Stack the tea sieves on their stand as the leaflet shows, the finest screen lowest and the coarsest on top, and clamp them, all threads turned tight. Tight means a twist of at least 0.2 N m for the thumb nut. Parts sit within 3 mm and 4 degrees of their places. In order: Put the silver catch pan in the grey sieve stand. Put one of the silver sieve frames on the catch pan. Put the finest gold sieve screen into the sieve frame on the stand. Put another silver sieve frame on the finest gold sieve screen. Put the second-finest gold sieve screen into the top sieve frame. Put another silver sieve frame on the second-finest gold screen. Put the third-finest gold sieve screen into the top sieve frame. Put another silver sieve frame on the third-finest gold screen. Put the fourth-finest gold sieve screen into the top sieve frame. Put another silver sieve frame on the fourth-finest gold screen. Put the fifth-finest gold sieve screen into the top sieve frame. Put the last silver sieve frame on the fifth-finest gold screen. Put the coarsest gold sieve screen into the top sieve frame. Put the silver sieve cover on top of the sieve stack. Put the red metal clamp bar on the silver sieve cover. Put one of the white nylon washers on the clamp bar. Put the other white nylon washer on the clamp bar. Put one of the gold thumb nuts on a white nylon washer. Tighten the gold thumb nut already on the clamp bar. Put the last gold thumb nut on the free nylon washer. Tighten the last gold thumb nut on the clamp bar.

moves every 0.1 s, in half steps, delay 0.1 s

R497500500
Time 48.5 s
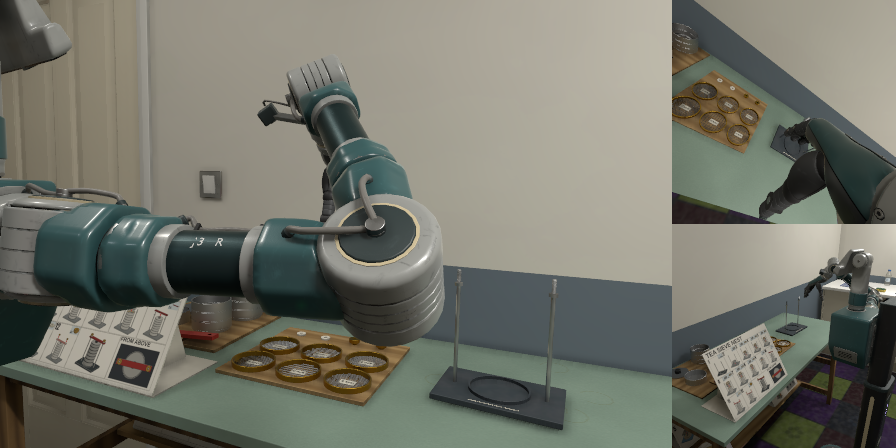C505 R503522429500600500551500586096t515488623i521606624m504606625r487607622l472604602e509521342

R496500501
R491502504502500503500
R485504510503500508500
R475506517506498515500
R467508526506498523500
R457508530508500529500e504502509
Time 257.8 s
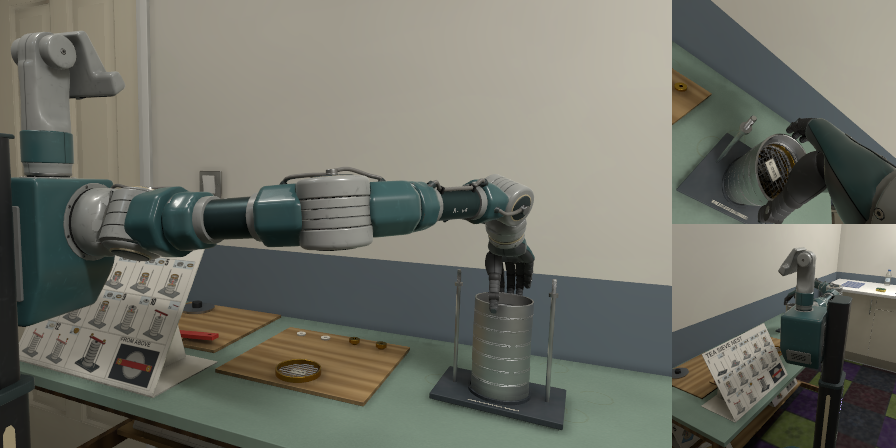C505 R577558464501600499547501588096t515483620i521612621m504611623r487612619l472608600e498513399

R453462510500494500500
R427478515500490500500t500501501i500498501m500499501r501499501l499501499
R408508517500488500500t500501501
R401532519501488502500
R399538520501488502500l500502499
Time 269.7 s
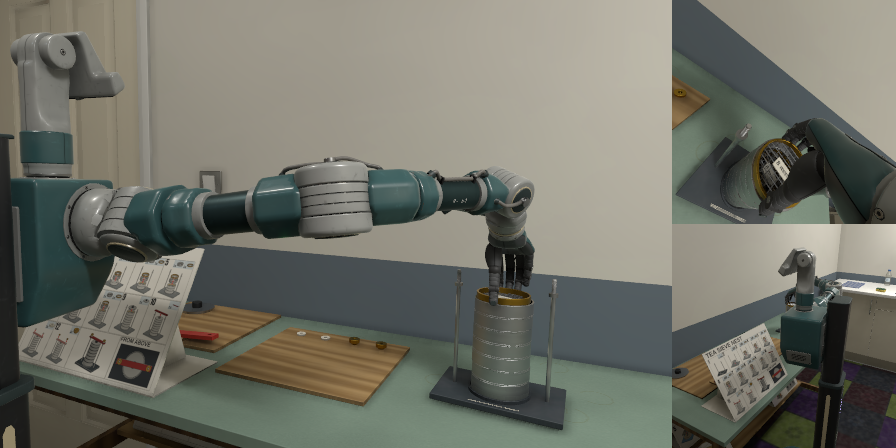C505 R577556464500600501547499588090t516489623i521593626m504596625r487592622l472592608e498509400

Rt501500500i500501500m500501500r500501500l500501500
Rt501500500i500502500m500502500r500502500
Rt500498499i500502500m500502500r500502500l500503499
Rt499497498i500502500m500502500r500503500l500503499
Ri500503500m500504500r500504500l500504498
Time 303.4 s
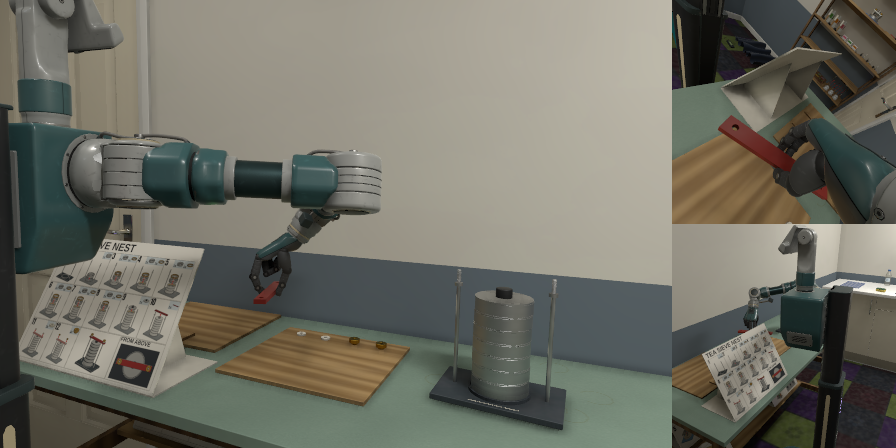C505 R465567510499600495400500508020t514532624i523567625m505566625r490543556l478541551e505504436

R563472474502538499500
R562472472502538499500
R564474472502538499500t503530487i498487496m500481491
R565474473500538500500
R565474473499538498500
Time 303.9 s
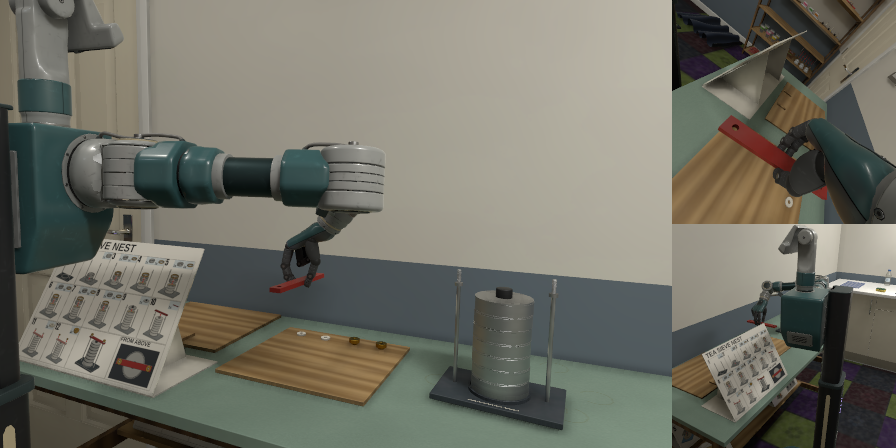C505 R484559502497600497411499546020t514532624i523567625m505566625r490543556l478541551e503502414

R565474473501538497500
R565474473502538499500e484502448
R565474473502538499500
R567474473500540500500
R568474470499540498500
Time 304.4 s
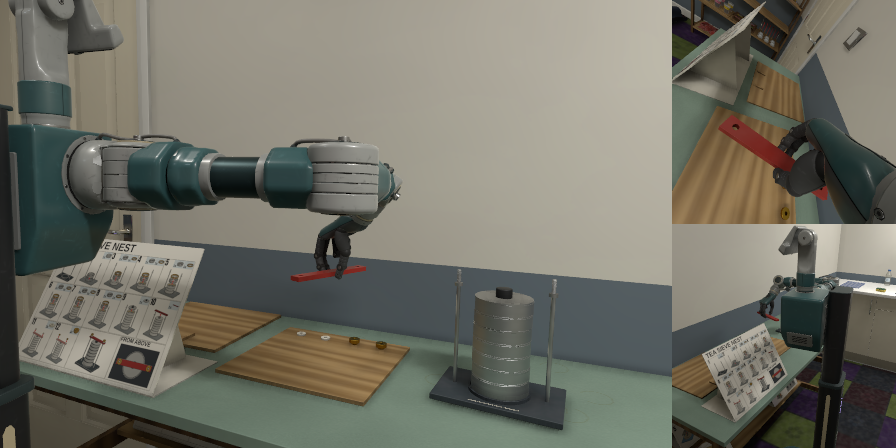C505 R500553496497600498430499571020t514532624i523567625m506566625r490543556l478541551e500502404

R568476470499538498500
R569476472501538497500
R571478471502538499500
R572478471500538500500
R572478471499538498500
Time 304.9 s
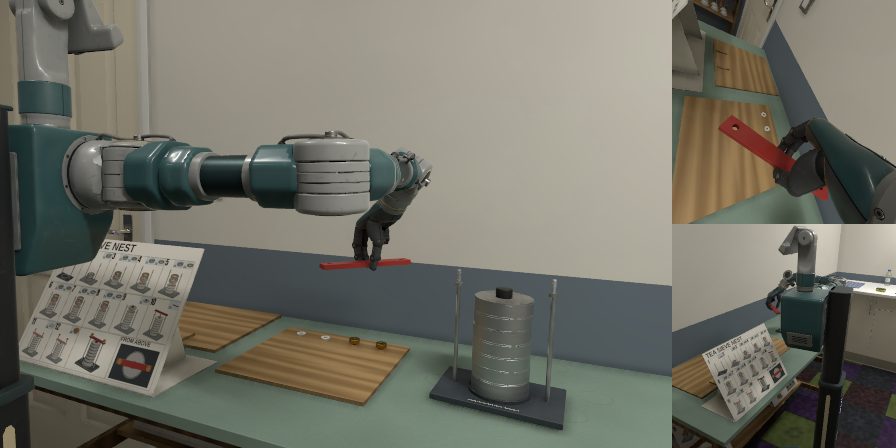C505 R521546488497600500463499593020t514532624i523567625m506566625r490543556l478541551e496501395

R572480471499538498500
R574480468499538498500
R578482469499538498500
R580484468501538497500
R584484467501540497500
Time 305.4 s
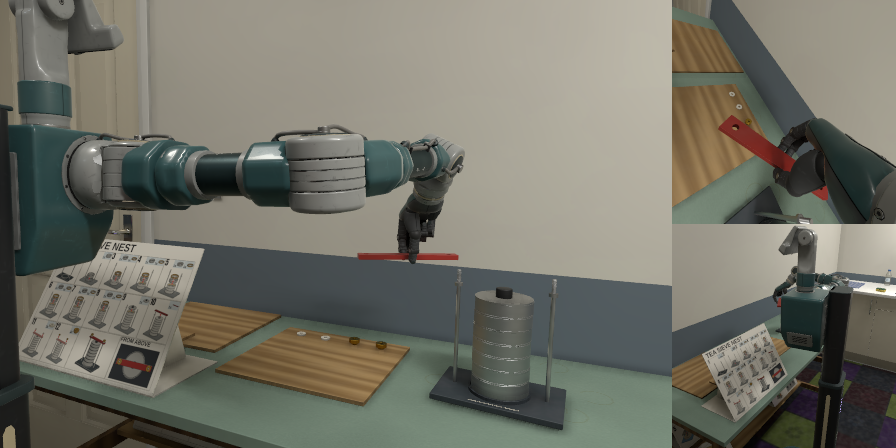C505 R539541481498600500494500600020t514532624i523567625m506566625r490543556l478541551e495500393

R585486464499540498500
R589490465499538498500
R593492464499538498500
R593496464499536498500
R588500466500530500500e519518538
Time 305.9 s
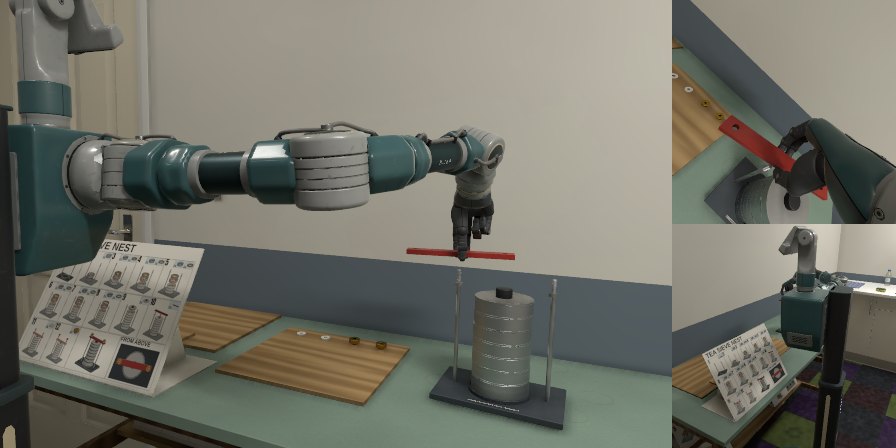C505 R566538471499600500532500595020t514532624i523567625m506566625r490543556l478541551e498499397

R564502476499522498500e519516536
R538502487499512498500e512506523
R518502492499506498500t504530487i499487496m500480490e505500515
R513502494499504498500
R508500497
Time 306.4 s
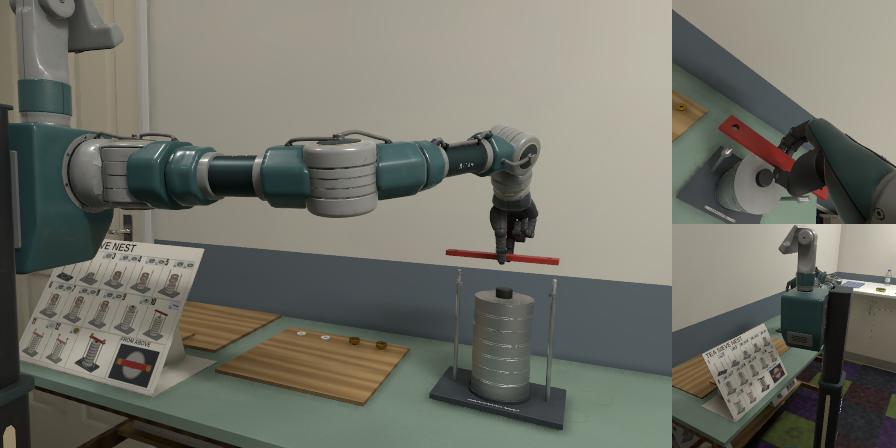C505 R579538466499600500546500589020t514532624i523567625m506566625r490543556l478541551e500501403

R502500499
hold
R497500499500502500500
hold
hold
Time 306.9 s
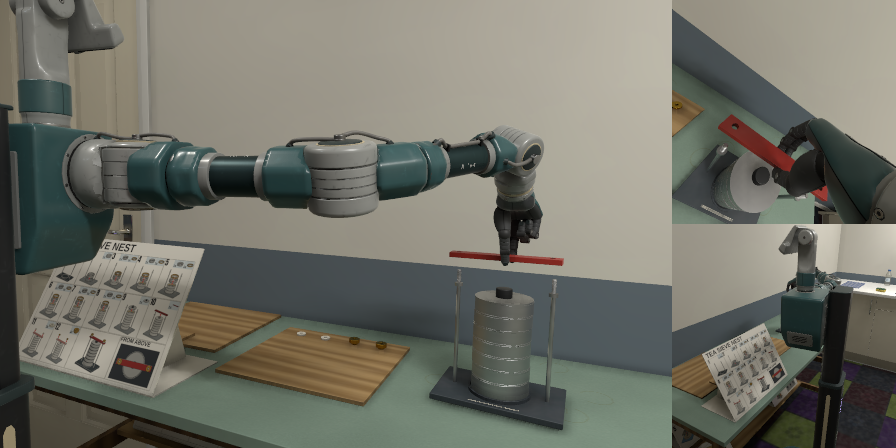C505 R580539465500600500547500588020t515532624i523567625m507566625r490543556l478541551e500502404

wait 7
R496498501
hold
hold
hold
R497510491501494502500
R495520480501490504500
R497522480501492504500
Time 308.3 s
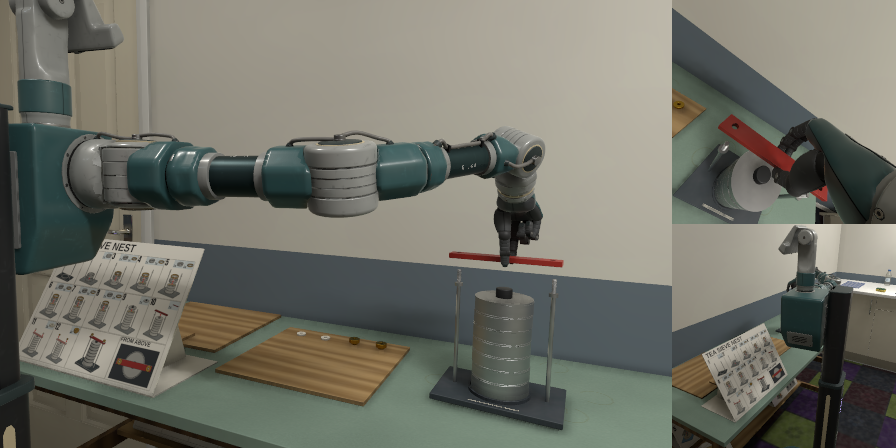C505 R580540464499600500545500589020t516532624i523567625m507566625r490543556l478541551e500502404

R497518486501496504500
R496514495
R496512499
R496512501
R498512501
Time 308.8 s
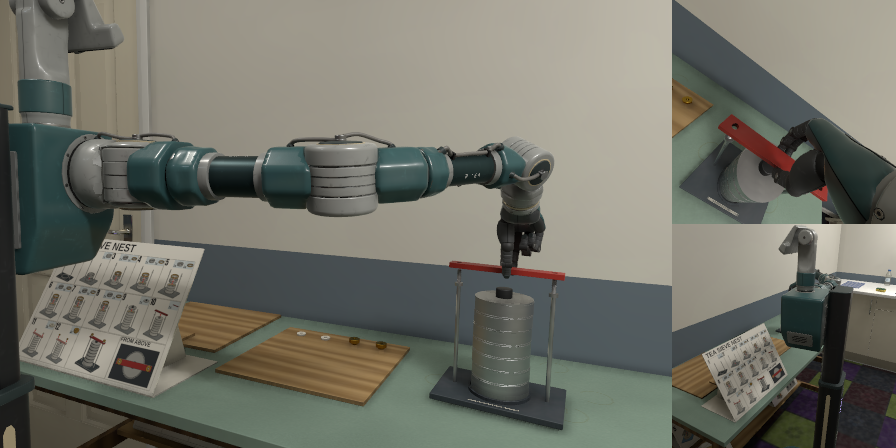C505 R580545462497600501542501591020t516532624i523567625m507566625r490543556l478541551e500502403

R497508499
hold
hold
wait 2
R498510501
R498520501i499488497
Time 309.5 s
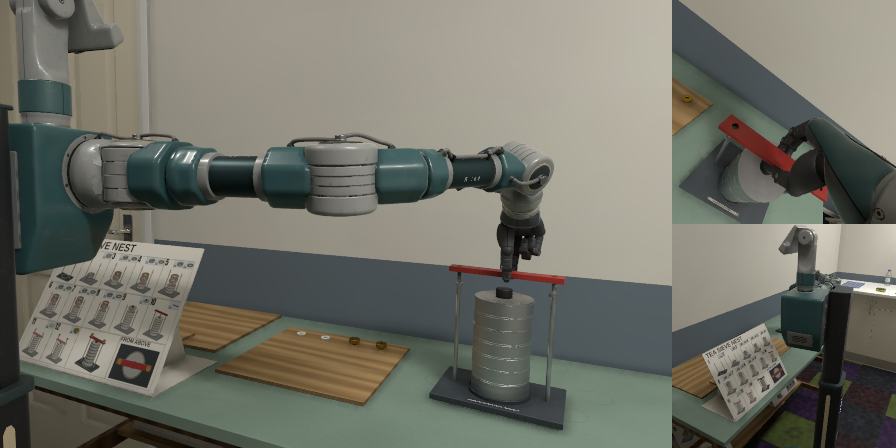C505 R580546462497600501542501591020t516532624i523567625m507566625r490543556l478541551e500502403

R498524501
R496520499
R497512499
hold
hold
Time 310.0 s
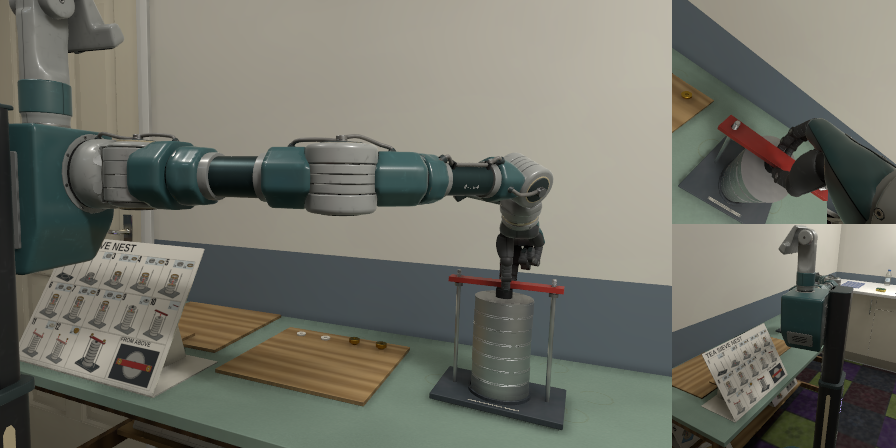C505 R580551462497600501542501591020t516532624i524567625m507566625r490543556l478541551e500502403

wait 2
R496500499t501516495i499494499m499489496
Rt500499500i500499500m500499500
Ri500501500m500501500
R498500501t500499500i500502500m500502500
Rt500499500i500502500m500502500
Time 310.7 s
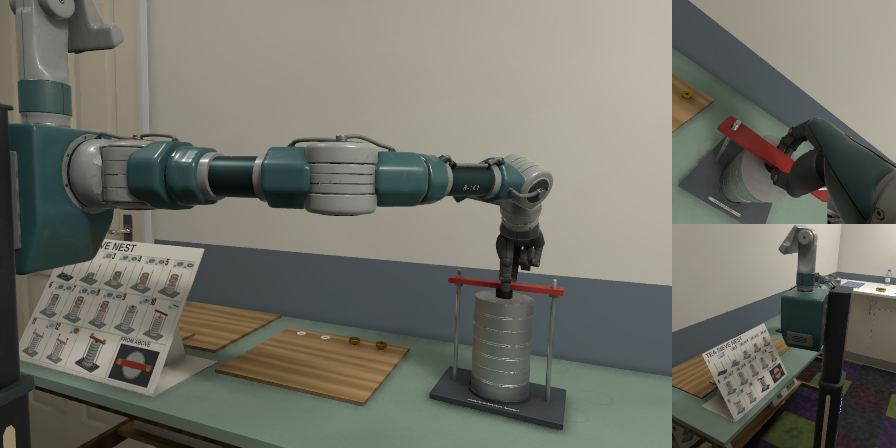C505 R580551462497600501542501591024t516529624i524568625m507567625r490543556l478541551e500502403

Rt500498500i500503500m500502500
Rt499494500i500503500m500504500r500499504l500499502
Rm499502500l500498505
Ri500499500r500498507l500499504
Rt500499500
R497494499i500499500r500499505l501500502
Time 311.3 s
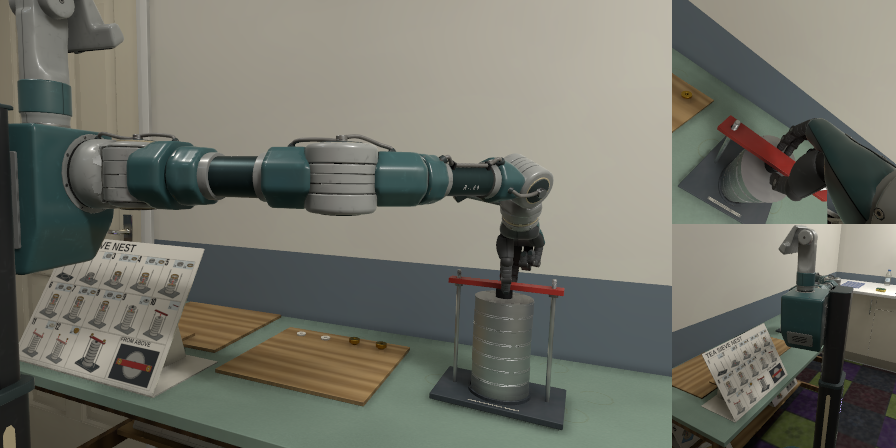C505 R580551462497600501542501591033t515523624i524571625m507571625r490541562l478540556e500502403

R497484499r500500502
R496476499r500500502l500500502
R496474501l500500502
R498480501
hold
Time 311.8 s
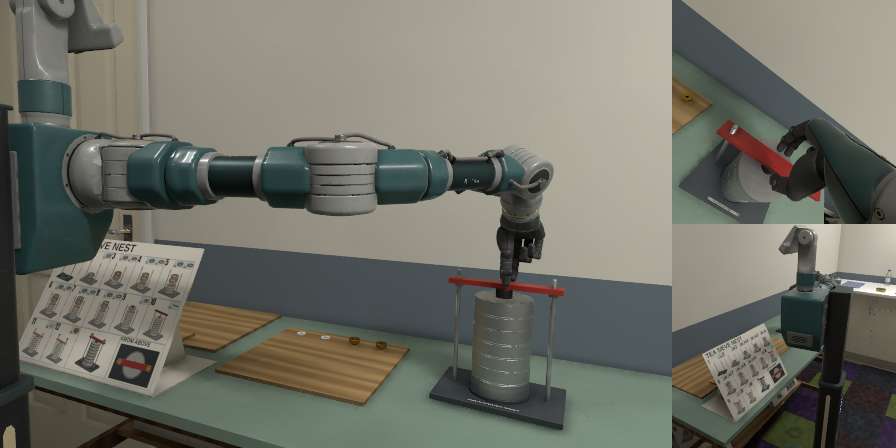C505 R580546462497600501542500591033t515523624i524571625m506571625r490540566l478540559e500502403

Rl500499501
R496500499
hold
hold
Rt500499500i500502500m500499500
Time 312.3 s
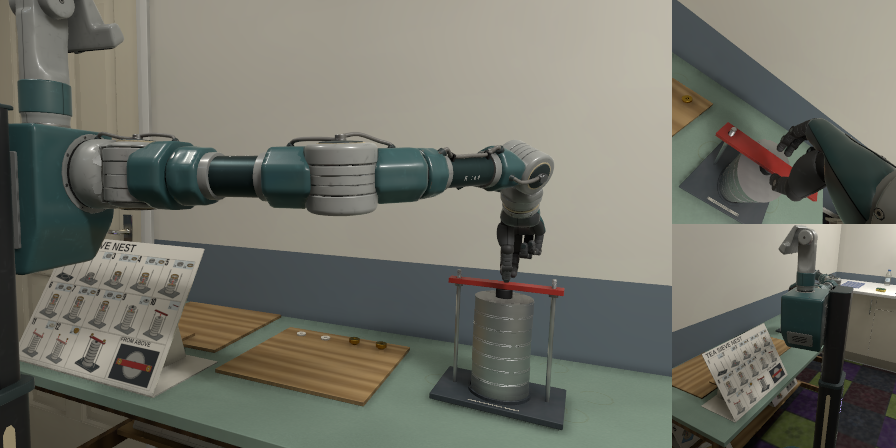C505 R580545462497600501542501591033t515523624i524571625m506571625r490540566l478539560e500502403

Rt500492501i499511502m499492496
Rt500480502i496523502m499476477
Rt500471499i494526499m499476462
Rt500475497i494522496m503486462
Rt500485497i495512497
Rm500498491
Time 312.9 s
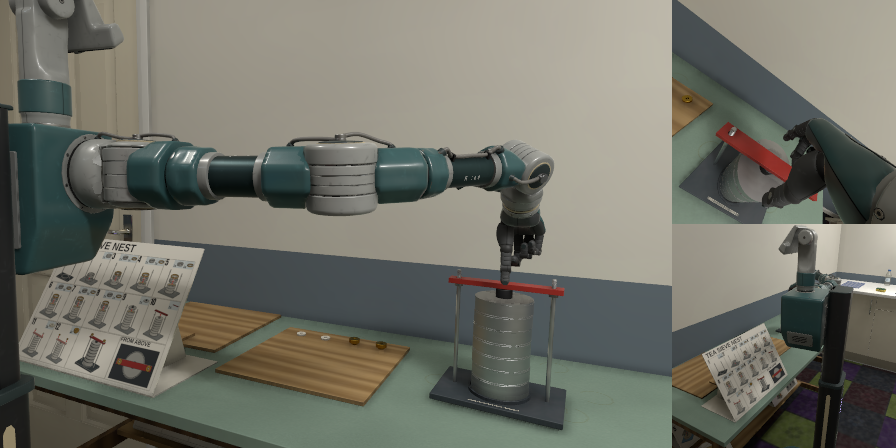C505 R580545462497600501542501591063t515494625i518601626m506544587r490540566l478539560e500502403

Rm500499494
hold
R496500501t500501500i500494501
R482504510500498500500t500507502i500487502
R464510523500496500500t500512501i500483496
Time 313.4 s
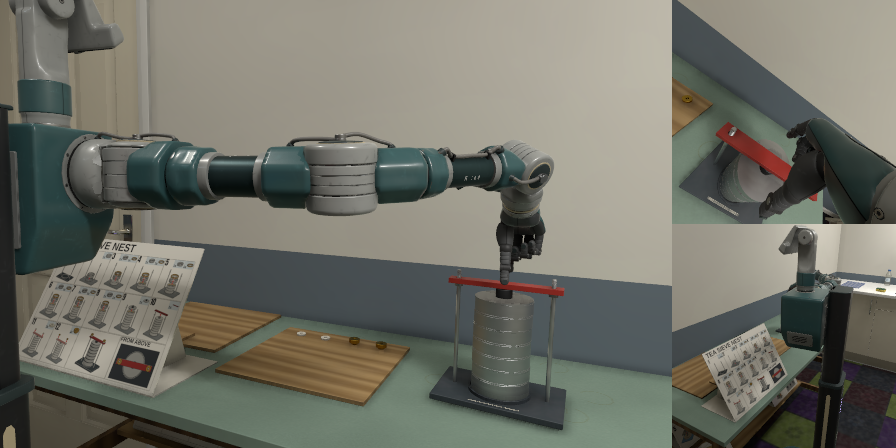C505 R580545462497600501542501591070t515488623i515603624m506543575r490540566l478539560e500502403

R444514534500494500500t500514500i500486492
R430518541500494500500t500511497i500488485
R418522550500494500500t500509492i501490487e486504465
R409524557500492500500t501511484i502490492
R404524560502490499500t501509485i501497497
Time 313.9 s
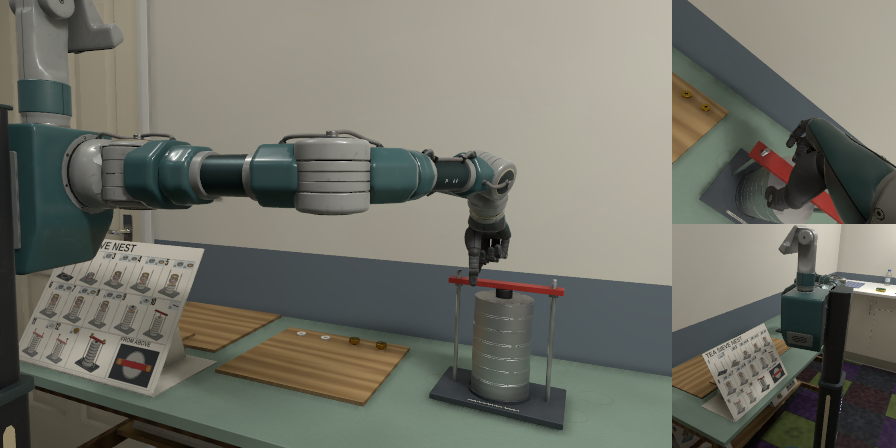C505 R563550473497600500537501593036t515509619i516576609m506543575r490540566l478539560e496502394

R404526560500490500500t501511490i500497499
R404528560500492500500t499502502i500495499m500500499l501500499
R404526560500492500500t499500500i500499500l501500500
R404526558500492500500t500502498i500499500
R404526560500490500500t501509495i501494498m500500498r500500498l500501499e508502512
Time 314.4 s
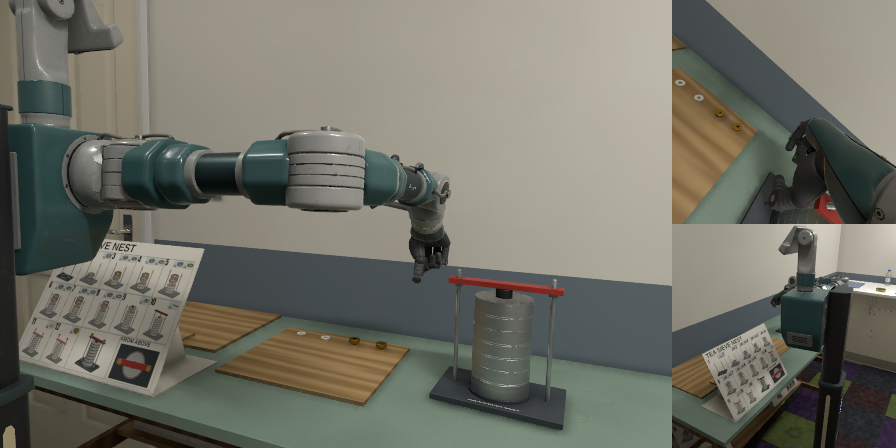C505 R538557488498600500530501595024t516518608i517571607m506543574r490540566l479539559e495500393

R404526560500490500500t501501499i500501501m500500501r499500500l500501500e512506521
R404526560501492502500t501500500m500500501r500500501
R404528558501492502500t500498501i499504501r500500501l500500501
R404528558500490500500
R404526558500490500500
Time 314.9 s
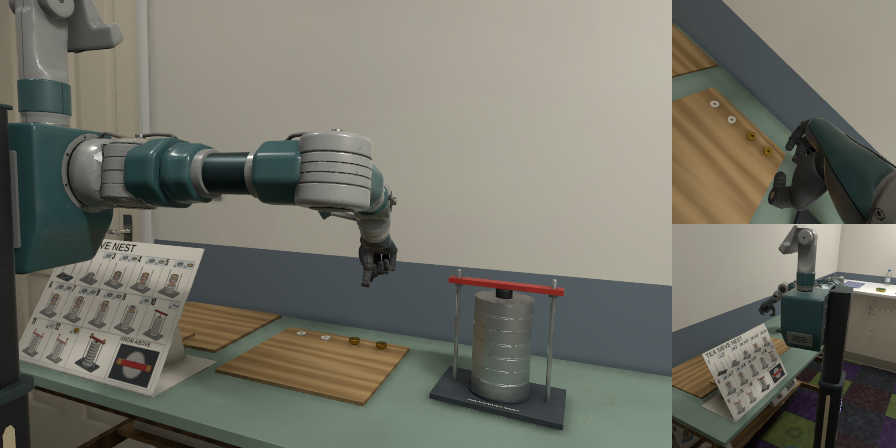C505 R513564504498600500522501598021t517521606i517572608m506543574r490540566l479540560e499501401

R404526560500492500500
R404526560500492500500
R404526558500492500500
R403528557500492500500
R404528558502492499500
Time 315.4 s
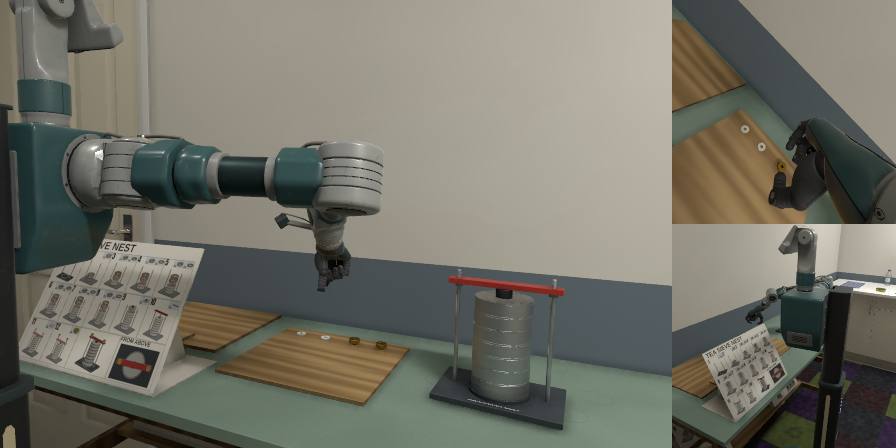C505 R489570520498600500515501599021t517521606i517572608m506543574r490540566l479540560e504504419

R404526558502490499500e508518590
R404526558500490500500e503518594
R404524558500492500500e497516601
R406528558500492500500e490520601
R406526558502492499500e483524599
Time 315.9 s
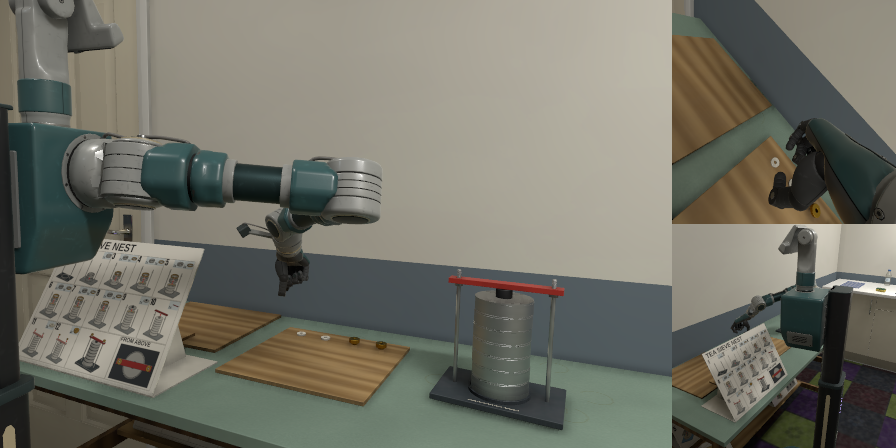C505 R466577534498600500507500600021t517521606i517572608m506543574r490540566l479540560e505508439

R405528556499492498500
R403526557500492500500
R404526558500492500500
R406526558502492499500
R406526558502490499500
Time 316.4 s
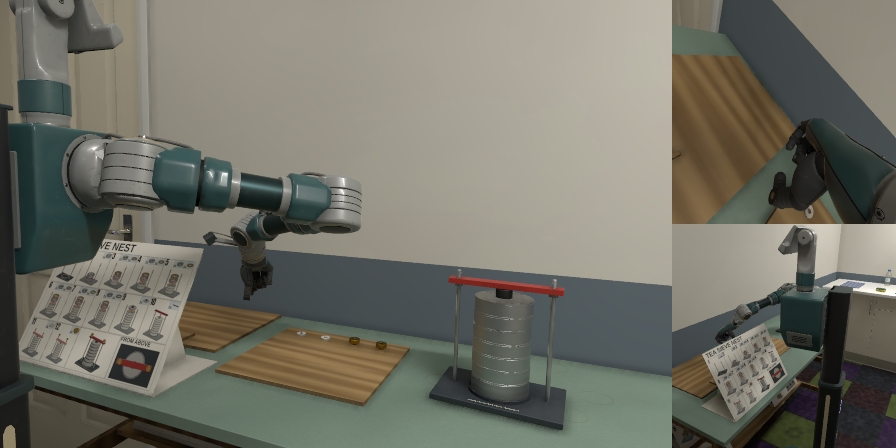C505 R439584552499600499499501600021t517521606i517572608m506543574r490540566l479540560e495517471

R405526556500490500500e443524585
R406524558500492500500e436520583
R404526558502492499500e430520579
R405528556502492499500e425524572
R410524552502492499500e427522563
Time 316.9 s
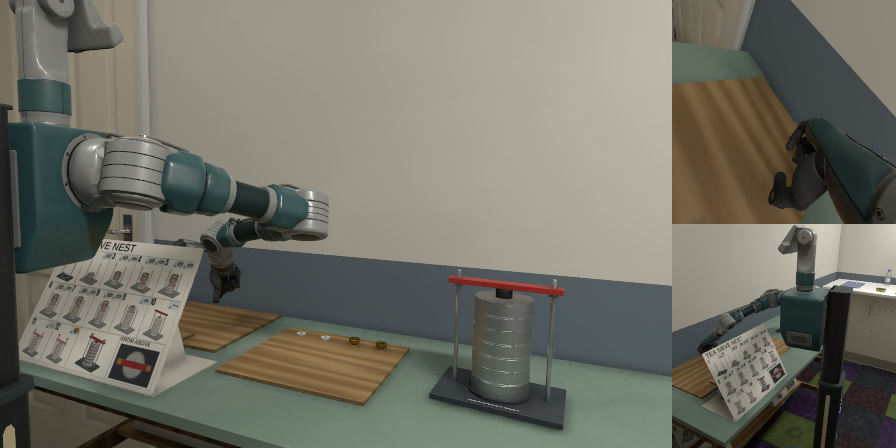C505 R415591567499600500491500600021t517521606i517572608m506543574r490540566l479540560e478523492

R420522549502494499500e430516554
R433518540502494499500e438514542
R447514531
R468508517
R487504506
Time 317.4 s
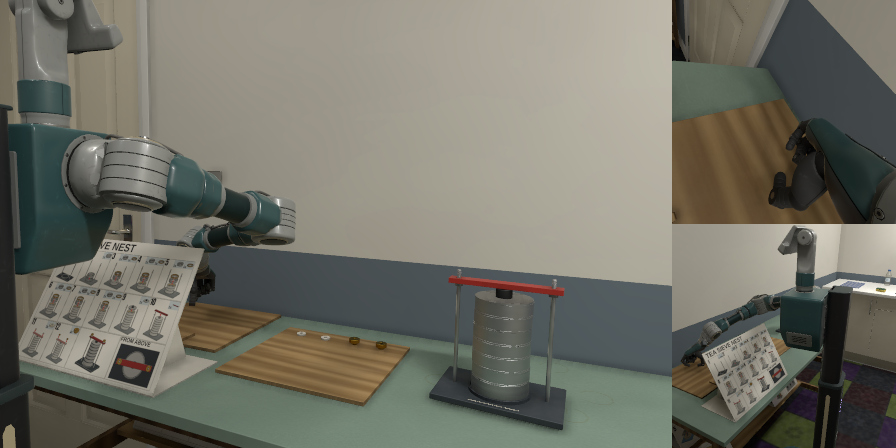C505 R398595578500600500486500599021t517521606i517572608m506543574r490540566l479540560e464526502

hold
R499500498500498500500
hold
hold
hold
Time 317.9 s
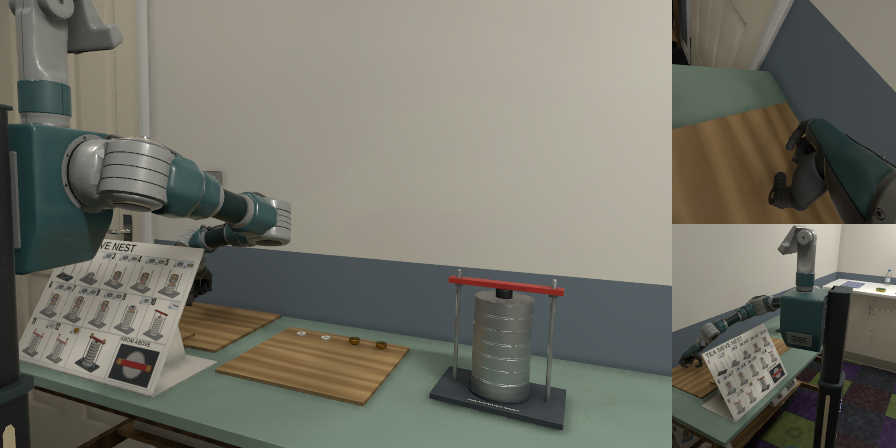C505 R396596579500600500485500599021t517521606i517572608m506543574r490540566l479540560e463527502

hold
R499502498
R501502497
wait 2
R497502499
hold
B500499499
B499493495
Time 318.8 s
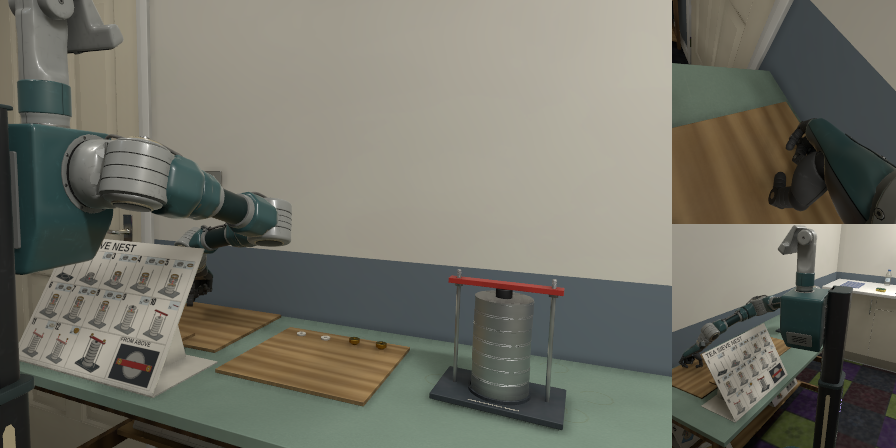C505 R397596579500600500485500599021t517521606i517572608m506543574r490540566l479540560e463527502

B498483488
B497473481
B497464475
B496457470
B494452466
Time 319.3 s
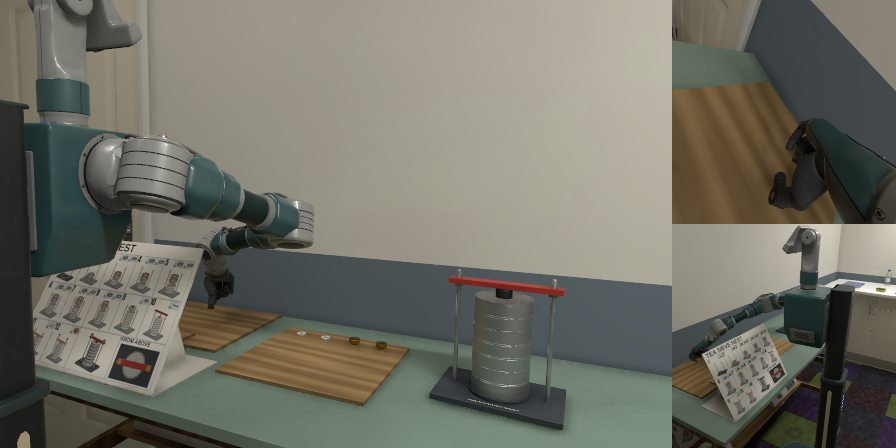C505 R421596572500600500492500600021t517521606i517572608m506543574r490540566l479540560e482527490

B493448463
B493446462
B493446462
B494447463
B494451465
